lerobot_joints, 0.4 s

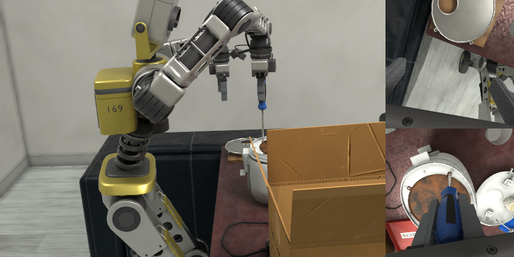R joints 135 1 -118 91 -42 72 85, 377 39 323, 0 -2 -100, 26 96 -2, 24. L joints 132 98 -120 128 93 -103 31, 287 391 241, 0 0 -100, 0 -100 0, 110. Torso joints 396. Base. Camera 97 -1621 817, 3 94 -33, 100 -6 -7
{"right_j1.pos": 134.9, "right_j2.pos": 1.0, "right_j3.pos": -118.2, "right_j4.pos": 90.9, "right_j5.pos": -42.3, "right_j6.pos": 71.7, "right_j7.pos": 84.5, "right_grip.pos": 22, "left_j1.pos": 132.3, "left_j2.pos": 98.4, "left_j3.pos": -120.2, "left_j4.pos": 127.8, "left_j5.pos": 92.7, "left_j6.pos": -102.8, "left_j7.pos": 31.3, "left_grip.pos": 100, "t1.pos": 396.4, "forward.pos": 0.0, "left.pos": 0.0, "turn_left.pos": 0.0}

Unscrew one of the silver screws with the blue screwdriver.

{"right_j1.pos": 127.6, "right_j2.pos": 5.3, "right_j3.pos": -109.5, "right_j4.pos": 93.7, "right_j5.pos": -53.5, "right_j6.pos": 76.1, "right_j7.pos": 40.9, "right_grip.pos": 0, "left_j1.pos": 132.3, "left_j2.pos": 98.3, "left_j3.pos": -120.3, "left_j4.pos": 127.7, "left_j5.pos": 92.7, "left_j6.pos": -102.6, "left_j7.pos": 31.3, "left_grip.pos": 100, "t1.pos": 396.8, "forward.pos": 0.0, "left.pos": 0.0, "turn_left.pos": 0.0}
